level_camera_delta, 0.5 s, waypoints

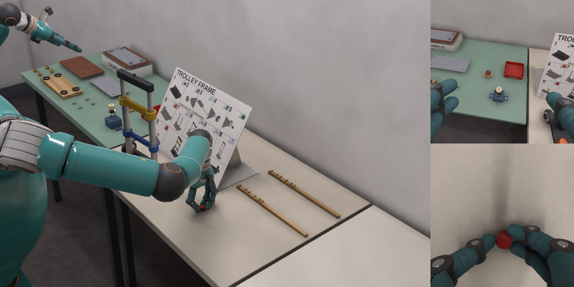R -48 1046 1356, 0 100 0, 72 0 70, 14, tips 0 -16 146, 12 14 146, -12 16 147. L -512 681 1786, 56 63 54, 70 0 -71, 105, tips 0 62 146, 12 -60 146, -12 -60 146. Base. Camera 1823, 0 52 86, 100 1 0

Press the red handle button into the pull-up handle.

R500501500500500500486t500516494i500489496m500490496 L500500500500500500501t500501500i500501500m500501500 B500500500
